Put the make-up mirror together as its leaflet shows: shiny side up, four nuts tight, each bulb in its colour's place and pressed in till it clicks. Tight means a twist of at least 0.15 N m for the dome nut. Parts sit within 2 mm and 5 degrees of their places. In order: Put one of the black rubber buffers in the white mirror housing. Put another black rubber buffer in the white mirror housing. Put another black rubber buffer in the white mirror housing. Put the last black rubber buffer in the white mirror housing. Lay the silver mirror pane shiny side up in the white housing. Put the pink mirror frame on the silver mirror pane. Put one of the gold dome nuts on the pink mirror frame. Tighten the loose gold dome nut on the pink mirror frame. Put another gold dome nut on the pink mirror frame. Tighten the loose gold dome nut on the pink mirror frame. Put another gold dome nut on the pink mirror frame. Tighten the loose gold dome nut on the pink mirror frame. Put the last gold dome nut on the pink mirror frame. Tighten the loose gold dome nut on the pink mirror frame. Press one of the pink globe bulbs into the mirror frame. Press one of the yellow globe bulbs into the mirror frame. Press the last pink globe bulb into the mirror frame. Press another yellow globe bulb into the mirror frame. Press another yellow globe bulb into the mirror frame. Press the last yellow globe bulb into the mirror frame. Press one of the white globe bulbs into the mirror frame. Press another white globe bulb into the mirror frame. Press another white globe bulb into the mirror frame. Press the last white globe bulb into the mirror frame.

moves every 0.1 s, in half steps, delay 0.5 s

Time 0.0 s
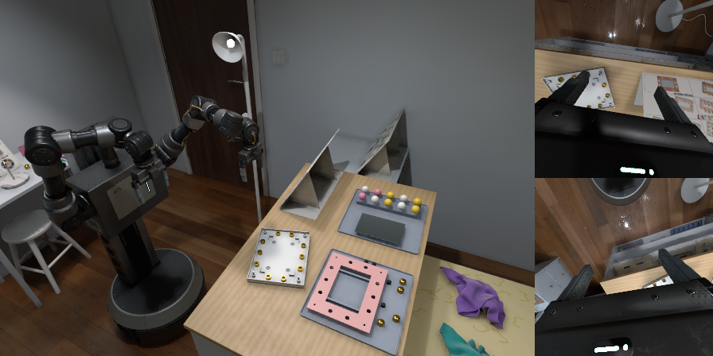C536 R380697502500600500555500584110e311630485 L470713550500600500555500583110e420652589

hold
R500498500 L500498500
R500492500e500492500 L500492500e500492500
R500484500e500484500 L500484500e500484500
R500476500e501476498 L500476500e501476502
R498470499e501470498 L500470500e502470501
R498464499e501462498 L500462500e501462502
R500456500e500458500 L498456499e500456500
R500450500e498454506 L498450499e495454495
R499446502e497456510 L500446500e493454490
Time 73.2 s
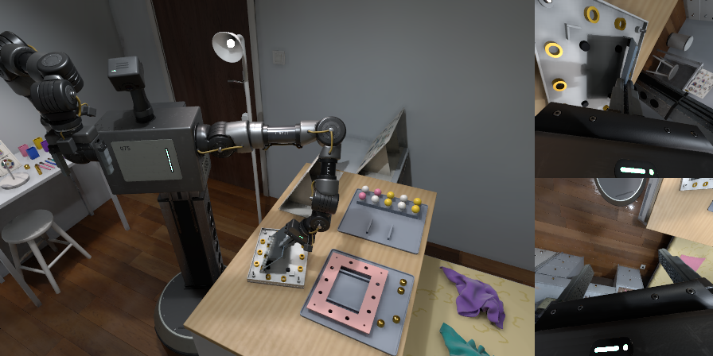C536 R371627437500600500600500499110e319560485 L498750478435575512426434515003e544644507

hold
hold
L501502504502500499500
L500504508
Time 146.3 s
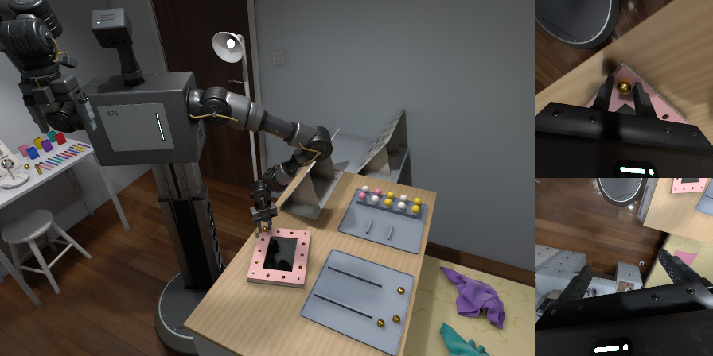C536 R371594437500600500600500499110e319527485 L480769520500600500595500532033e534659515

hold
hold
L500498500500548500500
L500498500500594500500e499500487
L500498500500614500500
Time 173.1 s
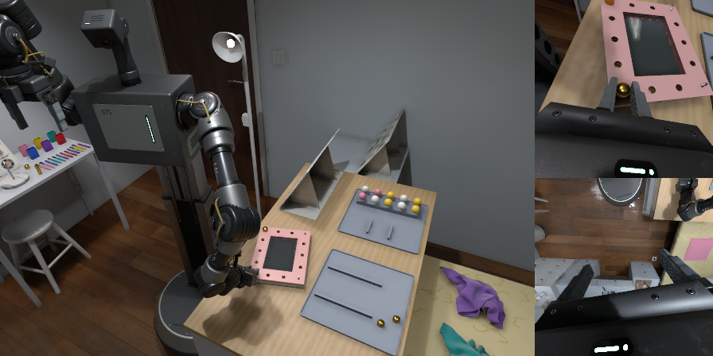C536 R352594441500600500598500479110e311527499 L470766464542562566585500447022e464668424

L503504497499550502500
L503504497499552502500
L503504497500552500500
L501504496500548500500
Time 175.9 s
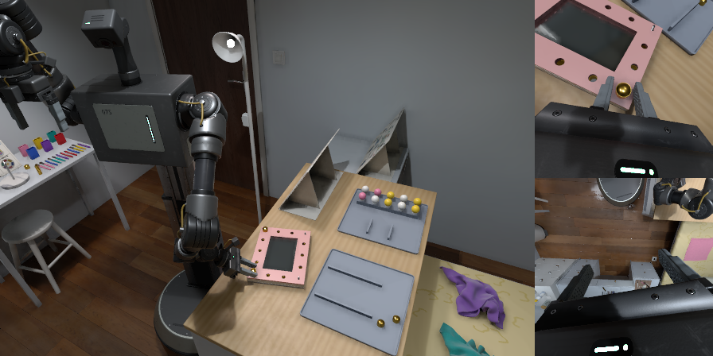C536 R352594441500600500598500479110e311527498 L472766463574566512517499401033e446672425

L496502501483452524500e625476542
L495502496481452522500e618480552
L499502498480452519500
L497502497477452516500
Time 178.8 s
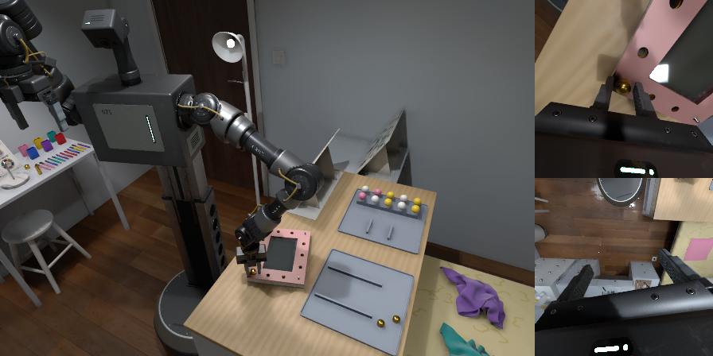C536 R352594441500600500598500479110e311527498 L469769462500600500599500510033e517655454

L500500500500480500500
L500500500500480500500
L500498500500480500500
L496500501500480500500e503508511
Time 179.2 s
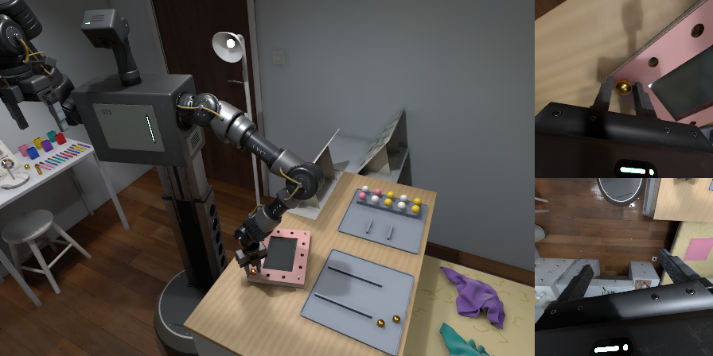C536 R352594441500600500598500479110e311527498 L469769462500600500587500549033e518656456

L493500502500480500500e513522543
L501500502500486500500e518522555
hold
L502500499500498500500
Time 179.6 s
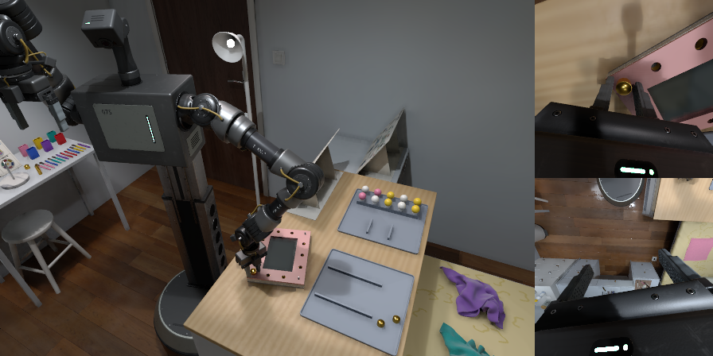C536 R352594441500600500598500479110e311527498 L469769462500600500579500561033e519656457

L499500498
hold
hold
L500500500500500500479
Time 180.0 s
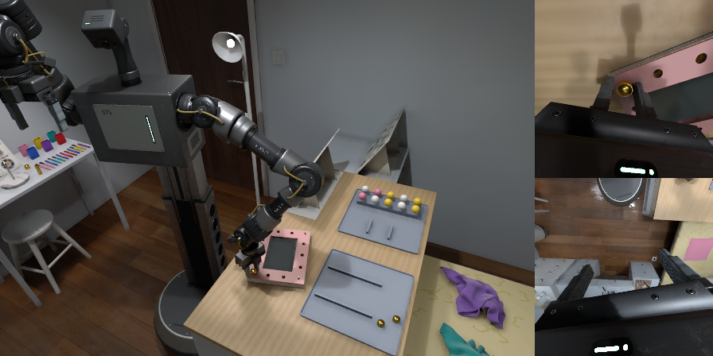C536 R352594441500600500598500479110e311527499 L469769462500600500571500570033e521659465

hold
hold
hold
hold
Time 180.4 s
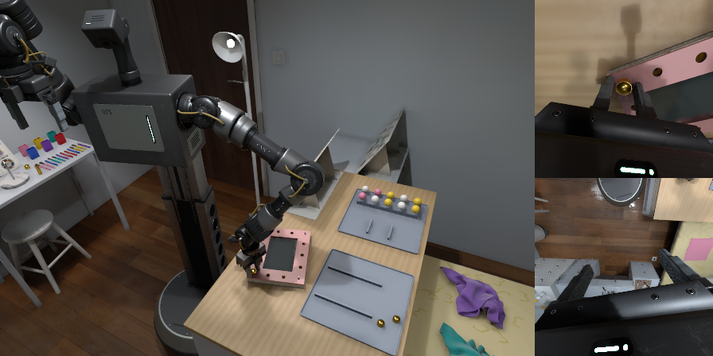C536 R352594441500600500598500479110e311527499 L469769462500600500571500571033e521659464

hold
hold
hold
L500498500500544500500
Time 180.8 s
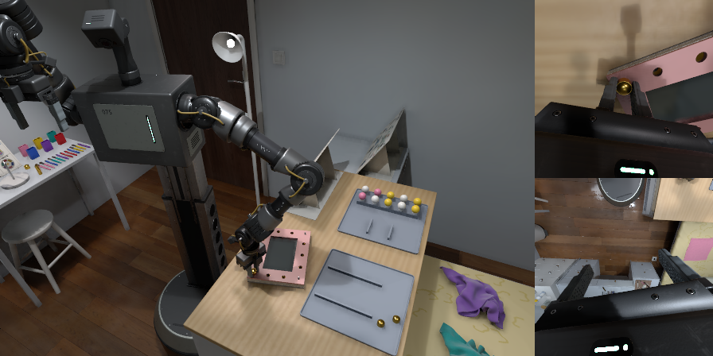C536 R352594441500600500598500479110e311527499 L469769462500600500571500571022e521659464

L500498500498588499500
L500498500498608499500
L500498500500610500500
L500498500500612500500
L500498500500610500500e496494486
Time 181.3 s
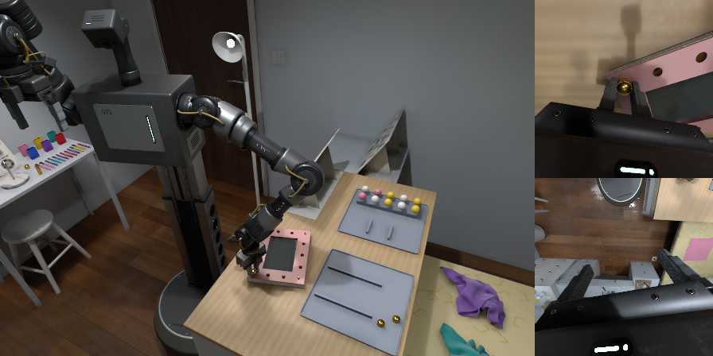C536 R352594441500600500598500479110e311527499 L469769462500600500573500569022e521659464

L500498500500610500500
L500498500498610499500
L500498500498610499500
L500498500500610500500e496494486
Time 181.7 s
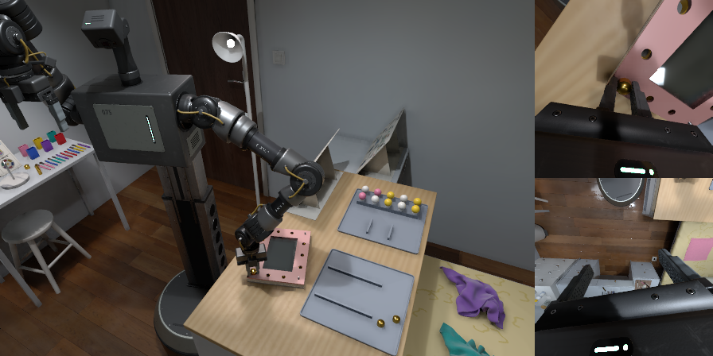C536 R352594441500600500598500479110e311527499 L469769462500600500600500508022e521659463

L500498500500610500500
L500498500498610499500
L500498500498610499500
L500498500500612500500e496492486
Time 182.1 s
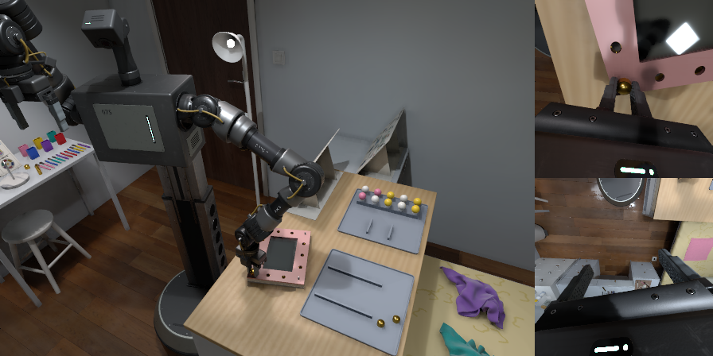C536 R352594441500600500598500479110e311527499 L469769462500600500568500427022e520658461

L500498500500612500500
L500498500500610500500
L500498500500610500500
L500498500500610500500
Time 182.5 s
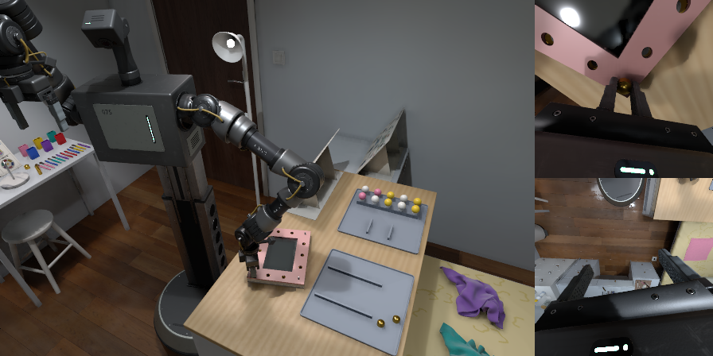C536 R352594441500600500598500479110e311527499 L469769462500600500496500400022e519657459

L500498500500610500500e496492484
L500498500499610502500
L500498500500612500500
L500498500500612500500
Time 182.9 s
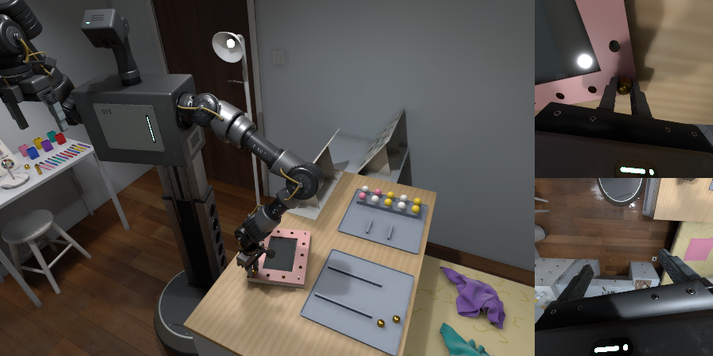C536 R352594441500600500598500479110e311527498 L469769462500600500426500433022e518656456

L500498500499608502500e494492486
L500498500499610502500
L500498500500610500500
L500498500500610500500
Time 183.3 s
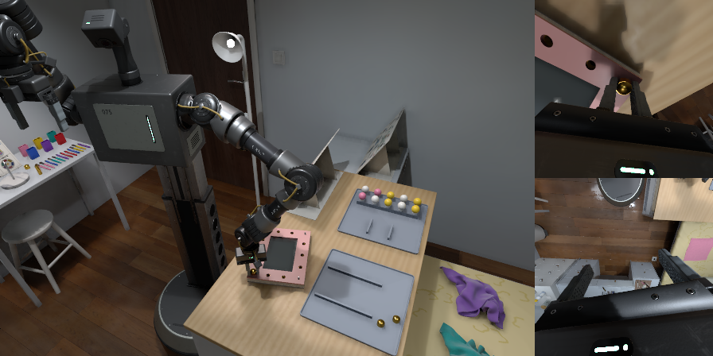C536 R352594441500600500598500479110e311527498 L469769462500600500400500507022e517655453

L500498500500610500500e502498501
L500498500500612500500
L500498500500608500500
L500498500500602500500
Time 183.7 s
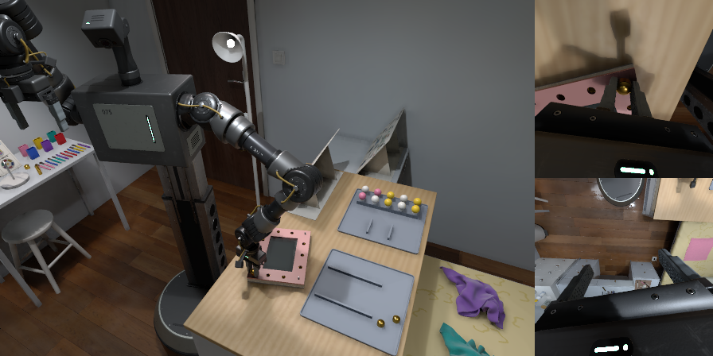C536 R352594441500600500598500479110e311527498 L469769462500600500435500576022e515654451

L500498500500566500500
L500498500500526500515
L500498500500506500511
hold
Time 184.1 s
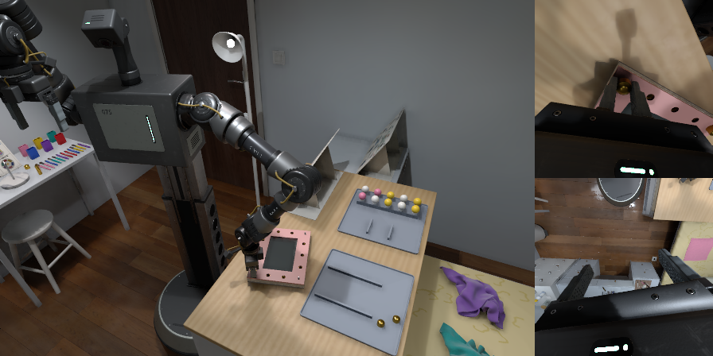C536 R352594441500600500598500479110e311527498 L469769462500600500509500600022e515654450

hold
hold
hold
L500498500500456500500
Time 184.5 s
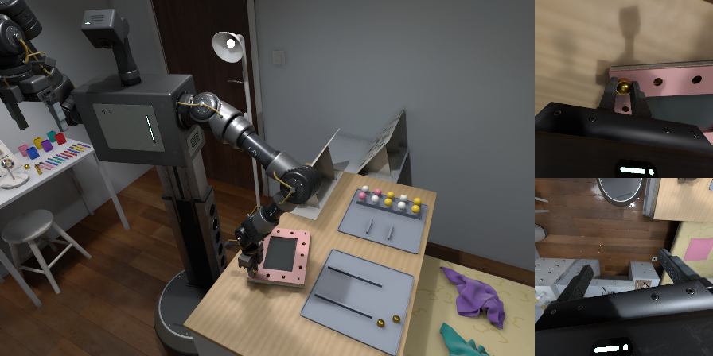C536 R352594441500600500598500479110e311527498 L469769462500600500547500588031e514653449

L499498502500412500500e507502510
L499500502500392500500
L498500499500390500500
L500500500500392500500
L500500500500392500500e505504510
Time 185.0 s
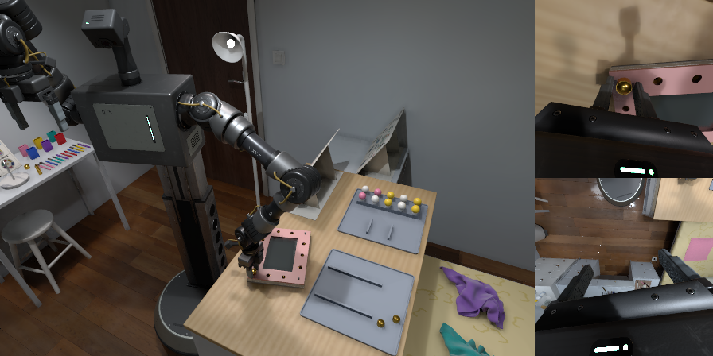C536 R352594441500600500598500479110e311527498 L469769462500600500545500589033e515654449

L500500500500390500500
L500500500500392500500
L499500502500392500500
L499500502500390500500
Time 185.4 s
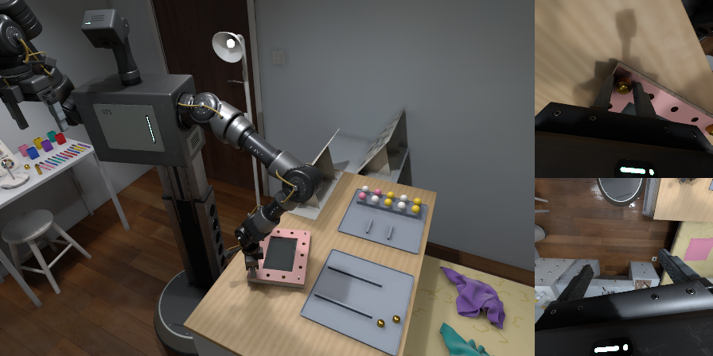C536 R352594441500600500598500479110e311527498 L469769462500600500470500595033e516655452

L500500500500392500500e502502507
L500500500500392500500
L498500499500392500500
L500500500500390500500
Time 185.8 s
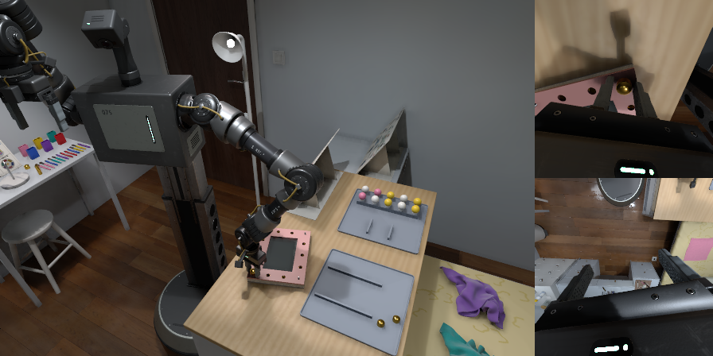C536 R352594441500600500598500479110e311527499 L469769462500600500411500546033e518656455

L500498500500390500500
L500498500500392500500
L500500500500394500500e501502504
L500500500502392501500
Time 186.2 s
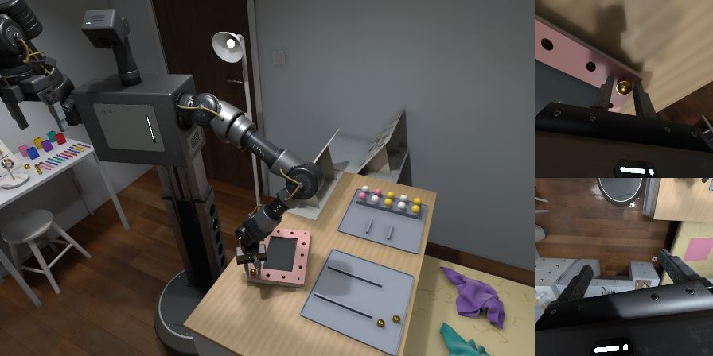C536 R352594441500600500598500479110e311527498 L469769462500600500404500470033e519656457

L500500500502392501500
L499500502500390500500
L500500500500392500500
L500500500500390500500e502504507
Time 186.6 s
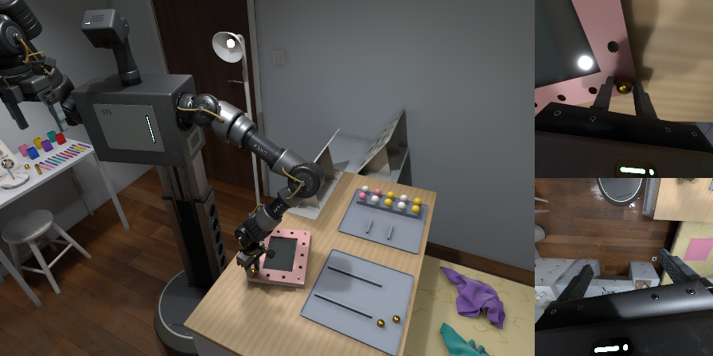C536 R352594441500600500598500479110e311527498 L469769462500600499454499411033e519657460

L500500500500390500500
L498500499500400500500
L500500500500434500500
hold
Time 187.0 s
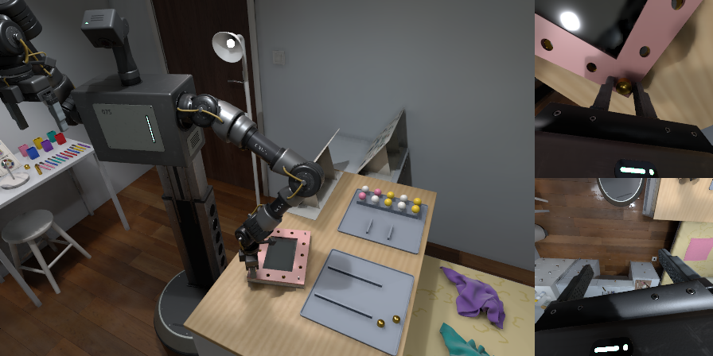C536 R352594441500600500598500479110e311527498 L469769462500600500530500405033e520658462

hold
hold
L500498500500500500479
hold
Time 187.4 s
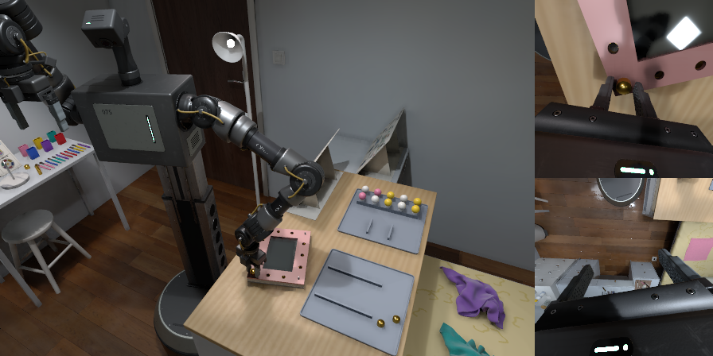C536 R352594441500600500598500479110e311527498 L469769462500600500583500444033e521659463

hold
L500500500
hold
hold
